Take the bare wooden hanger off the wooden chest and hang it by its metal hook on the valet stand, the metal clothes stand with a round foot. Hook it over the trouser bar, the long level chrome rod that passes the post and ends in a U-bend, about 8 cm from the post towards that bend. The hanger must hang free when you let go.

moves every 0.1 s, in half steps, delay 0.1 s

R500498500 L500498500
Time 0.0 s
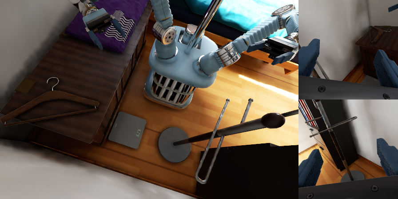C566 R482609356562507422422511438094e513572430 L621587339408507460466541585094e709606430

R496500498500502500500
R492502497500504500500
R479508492502510500500
R466516488504516500497
R449524482506522499500
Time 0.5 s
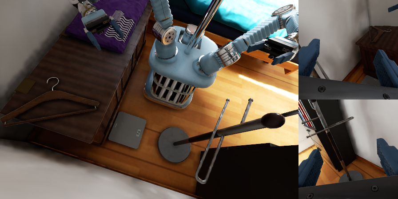C566 R479610355559508420419512442091e512572429 L621587338408507460466541585094e709605430

R437530475506528499500
R426536471506532499500
R420540467508538499496
R415544466510540497500
R413544464510542497500
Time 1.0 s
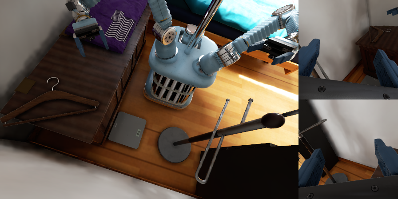C566 R463619348537512408408516465087e507574427 L621587338408507460466541585094e709605430

R415546464509540495500
R417544466509542495495
R422542467509542493500
R424540467509542493500
R427540466509540491500
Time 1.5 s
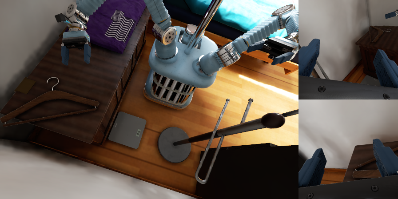C566 R442630339506518402402522499082e502577423 L621587338408507460466541585094e709605430

R432538468511540491495
R436538469511540491500
R438534471513540490500
R442532473513538490500
R447530476513538490500
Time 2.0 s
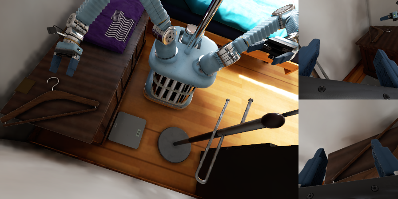C566 R426640332476528407410528532077e499580418 L621587338408507460466541585094e709605430

R451528478515538488500
R455526481515538488497
R460522483517538490500
R464520484517538490500
R468518486517536490500
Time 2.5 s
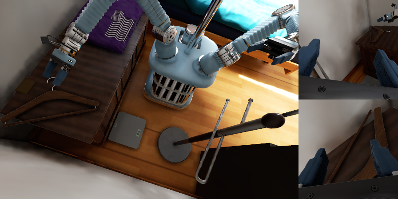C566 R414648327453542423427530561074e498581413 L621587338408507460466541585094e709605430

R471514489517536490500
R475514491519536490500
R477510495521536491500
R479506496521536491500
R482502498521534491500
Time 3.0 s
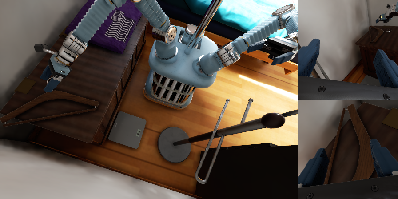C566 R408653324437558447451523584074e497583405 L621587338409507460466541585094e709605430

R484502500521534493500
R486502504521534493500
R490500503520534496500
R493498507520532496500
R495496505518526496500
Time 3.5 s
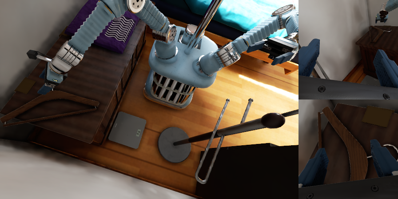C566 R404654324430568477478510597074e496588395 L621587338409507460466541585094e709605430

R495496507516522496500
R498496504510516499500
R500496504506510499500
R500496502504506500500
R500496502502502500500
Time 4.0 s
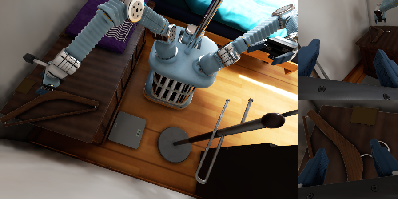C566 R403654325430571495493500600074e496592387 L621587338408507460466541585094e709605430

R500496500
hold
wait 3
R500494502
hold
hold
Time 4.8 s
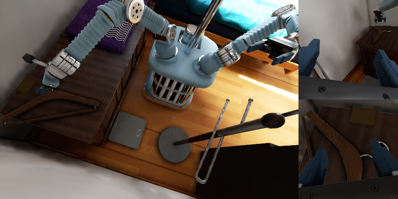C566 R403653325430571495493500600074e496593386 L621587338408507460466541585094e709605430

hold
R502506502
R506518501
R510538501
R512554501
R514570502
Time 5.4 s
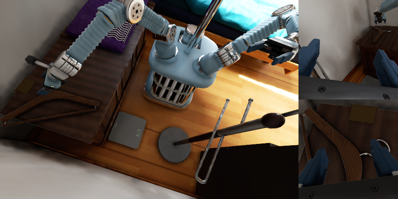C566 R404657325430571495494500600074e496593386 L621587338408507460466541585094e709605430

R512576503
R510572501
R506564501
R504548502
R502536502
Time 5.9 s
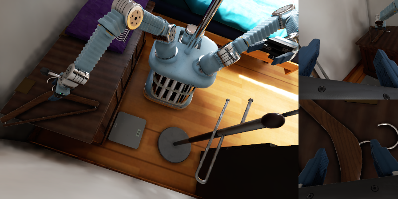C566 R406675325430571495493500600074e495597382 L621587338408507460466541585094e709605430

R500518500
R500510500
hold
hold
hold
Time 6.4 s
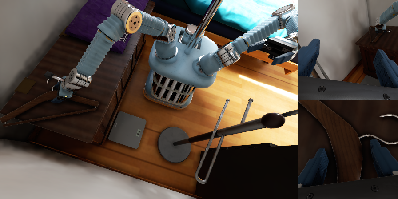C566 R407681325430571495493500600074e494599380 L621587338408507460466541585094e709605430

R502496502500500500460
R502498502500500500460
R500498500500500500460
R500498500500500500460
R500496500500500500490
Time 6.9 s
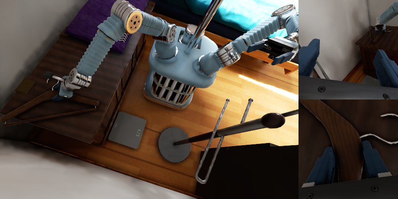C566 R407681325430571495493500600049e494599380 L621587338408507460466541585094e709605430

R500494502500500500490
R500488502500500500490
R500476502
R500462500
R500448500
R500436500
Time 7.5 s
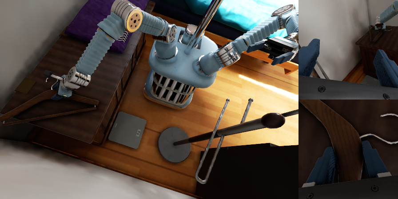C566 R407678325430572496493499600048e495598381 L621587338408507460466541585094e709605430

R502432502498500502500
R502436502
R500452500
R500468500
R500484500
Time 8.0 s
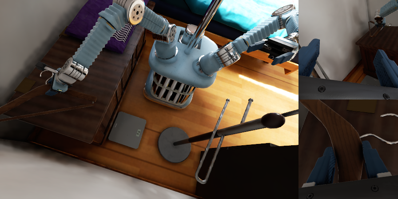C566 R407664325430571495493500600048e496593385 L621587338408507460466541585094e709605430

hold
hold
hold
R508494499500498502500
R518492496502496504500
R533486492505492507500
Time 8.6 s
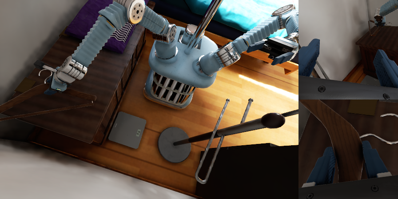C566 R407662325429571495493500600048e497592386 L621587338408507460466541585094e709605430

R547484486507488511500
R564480482510484517500e544468497
R576480477513480521500
R589476473513478523500
R595476472513476525500
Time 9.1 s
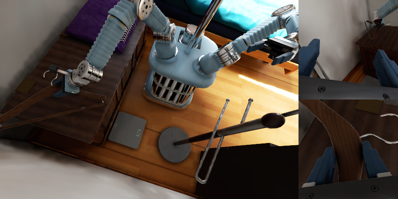C566 R419659321423563492482491598048e505586386 L621587338408507460466541585094e709605430

R601476472513474527500
R599478472515472526500
R597480470513472527500
R597482470513472527500
R595484472512474529500
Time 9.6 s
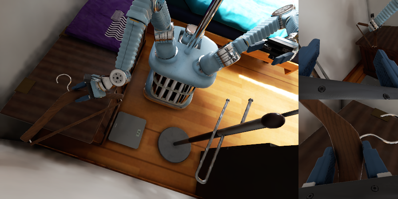C566 R443654314414546479465474590048e515579387 L621587338408507460466541585094e709605430

R595482472512474529500
R595484472511472527500
R595486472511472527500
R595488472511472527500
R595486472509472527500
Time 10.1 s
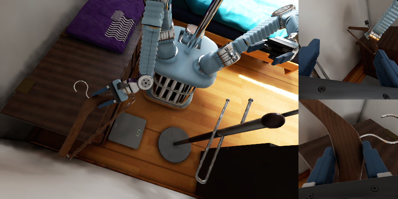C566 R467651307412528462453456576048e523577385 L621587338408507460466541585094e709605430

R594486475509472527500
R594488475510472529500
R594490475510472529500
R592490477509472527500
R592492477507472527500
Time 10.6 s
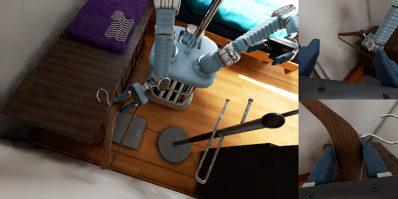C566 R490649300418512444450438560048e531577381 L621587338408507460466541585094e709605430

R594492477507472527500e544506479
R594494477508472529500
R594492479508472529500
R592494479507470527500
R594494479507470527500
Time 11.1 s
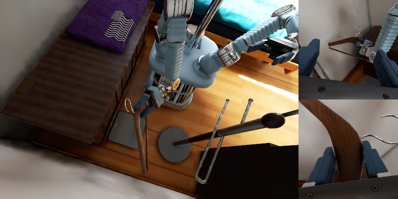C566 R514648295433499426454422543048e540579376 L621587338408507460466541585094e709606430

R596494478508470529500
R596496480508472529500
R594496481505472528500
R595498483505470528500e541506491
R595498483505470528500e542506495
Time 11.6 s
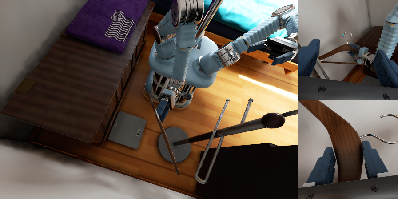C566 R537647289454491412466410527048e549581373 L621587338408507460466541585094e709605430

R593498483505472528500e540506497
R592498479505474526500e536508496
R586498476505476524500
R578496475502480520500
R565498474502484514500
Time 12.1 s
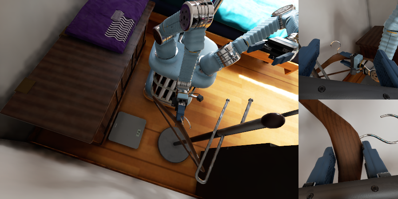C566 R560648284478488403482403516048e559582372 L621587338408507460466541585094e709605430

R551496476501488510500
R538498477
R524496483
R513496488500498500500
R505496495
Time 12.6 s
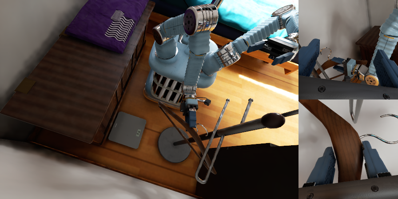C566 R572648278487488402488402514048e563584370 L621587338408507460466541585094e709605430

hold
hold
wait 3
R496496502
hold
hold
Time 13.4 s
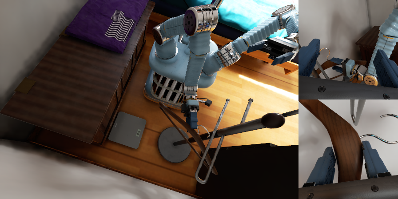C566 R573648277488488401488402513048e563585370 L621587338408507460466541585094e709605430

hold
R502498498
R505498495
R511500489
R514500484498498500500
R517502478
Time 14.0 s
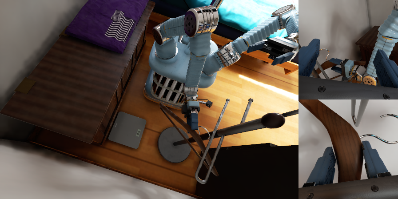C566 R574648275488488401488402513048e564585369 L621587338408507460466541585094e709605430

R519504476498496502500
R521508477
R519510478500498500500e521518487
R518514480
R514516484
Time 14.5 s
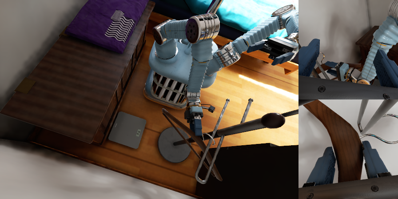C566 R579651269490487401489402514048e567589365 L621588338408507460466541585094e709605430

R510522487
R509524489
R507526491498500498500
R505524495
R504520498
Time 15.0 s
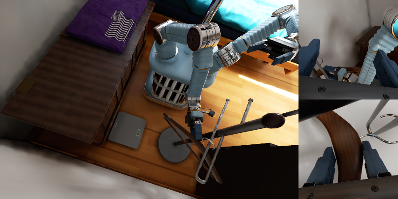C566 R582657266490487401488402514048e570595361 L621587338408507460466541585094e709605430

R504518498
R502510498
R500506500
hold
hold
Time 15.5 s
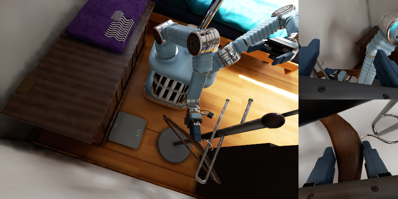C566 R582661265490486401488402515048e572599358 L621587338408507460466541585094e709605430

R498496502
hold
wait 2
R500496500500500500521
hold
hold
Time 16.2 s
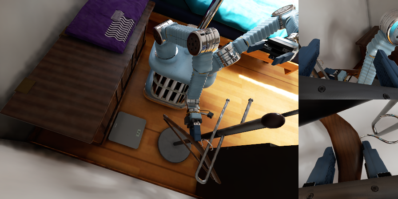C566 R582661265490487401488402514050e572599359 L621587338408507460466541585094e709605430

hold
R498498502
R501500508
R502502514
R507502525
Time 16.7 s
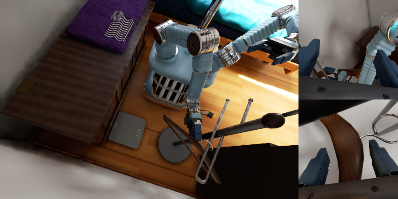C566 R582661266490487401488402514069e572599359 L621587338408507460466541585094e709605430

R510500537
R516502552
R520504566
R521506578
R524506586e531490522
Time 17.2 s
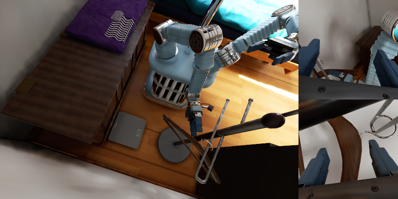C566 R586663277491487401488402514069e574597361 L621587338408507460466541585094e709605430

R524506582
R523504574
R517504556
R511500539
R504500520
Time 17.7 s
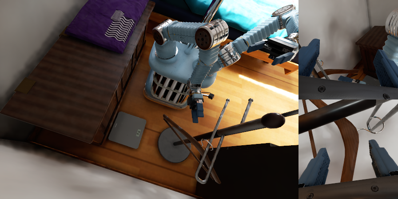C566 R591665294491487401488402514069e580595365 L621587338408507460466541585094e709605430

hold
hold
hold
hold
hold
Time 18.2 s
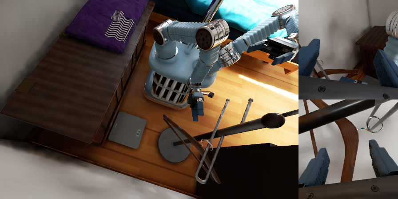C566 R592665296490487401488402514069e581595366 L621587338408507460466541585094e709605430

hold
hold
hold
hold
hold
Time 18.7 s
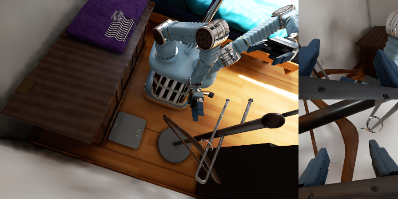C566 R592665296490487401488402514069e581595366 L621587338408507460466541585094e709605430

done
